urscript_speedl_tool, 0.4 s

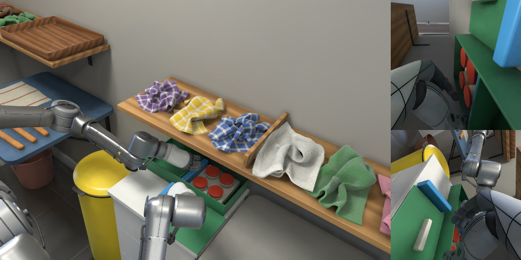R 32 763 620, 41 82 40, -63 -6 77, 51, tips 13 17 134, 25 84 135, 6 84 136, -11 43 71. L 54 810 863, 57 59 58, -77 12 63, 14, tips 15 -30 134, 16 -72 136, 7 -47 80, -11 -43 71. Base. Camera 1637, 4 60 80, 100 -7 0

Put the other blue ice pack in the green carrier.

speedl(in_tool([0.000, 0.000, 0.000, 0.00, 0.00, 0.00]), a=5) # right
rq_move(147) # right
set_thumb([0.000, 0.002, -0.003]) # right
set_index([0.002, -0.005, 0.000]) # right
set_middle([0.002, -0.008, 0.000]) # right
set_ring([0.000, 0.000, 0.000]) # right
speedl(in_tool([0.028, 0.059, -0.148, -0.17, 0.14, -0.13]), a=5) # left
rq_move(220) # left
set_thumb([0.000, 0.000, 0.000]) # left
set_index([0.000, 0.000, 0.000]) # left
set_middle([0.000, 0.000, 0.000]) # left
set_ring([0.000, 0.000, 0.000]) # left
set_base([0.000, 0.000, 0.000])
